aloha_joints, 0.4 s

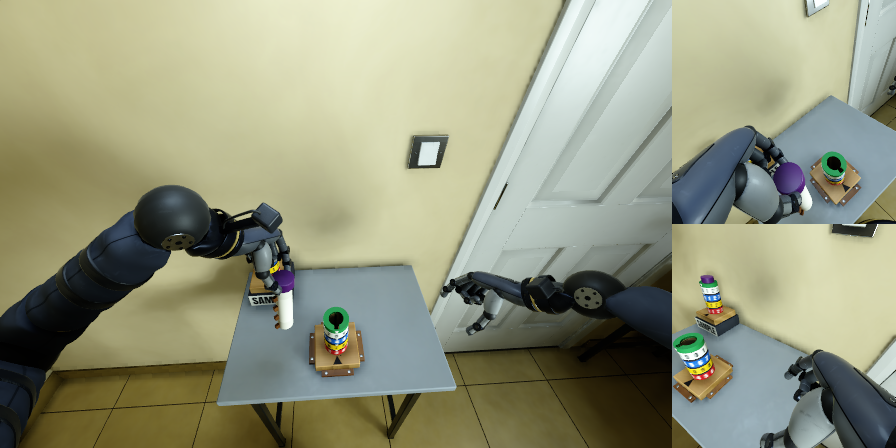R joints 16 90 -39 120 100 -26 14, 424 -285 186, -10 49 -87, 98 22 1, 51, tips 15 2 124, 15 92 125, 6 44 75, -10 40 66, -21 39 59. L joints 58 38 -45 130 62 -96 64, 435 76 310, -17 -24 -95, -96 25 11, 22, tips 15 -21 124, 15 -70 125, 6 -45 63, -10 -42 56, -22 -42 51. Torso joints 743. Base. Camera 135 -5 684, 76 -4 -64, -6 -100 0
[1.021, 0.660, -0.788, 2.261, 1.084, -1.684, 1.120, 0.22, 0.015, -0.021, 0.124, 0.015, -0.070, 0.125, 0.006, -0.045, 0.063, -0.010, -0.042, 0.056, -0.022, -0.042, 0.051, 0.279, 1.567, -0.679, 2.099, 1.742, -0.462, 0.250, 0.53, 0.015, 0.002, 0.124, 0.015, 0.092, 0.125, 0.006, 0.044, 0.075, -0.010, 0.040, 0.066, -0.021, 0.039, 0.059, 0.743, 0.000, 0.000, 0.000]

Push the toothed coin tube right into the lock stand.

[1.169, 0.541, -1.012, 2.231, 0.944, -1.794, 1.540, 0.07, 0.017, -0.041, 0.119, 0.018, -0.052, 0.120, 0.006, -0.045, 0.063, -0.011, -0.042, 0.057, -0.021, -0.041, 0.051, 0.278, 1.566, -0.680, 2.099, 1.742, -0.461, 0.249, 0.53, 0.015, 0.002, 0.124, 0.015, 0.092, 0.125, 0.006, 0.044, 0.075, -0.010, 0.040, 0.066, -0.021, 0.039, 0.059, 0.744, 0.000, 0.000, 0.000]
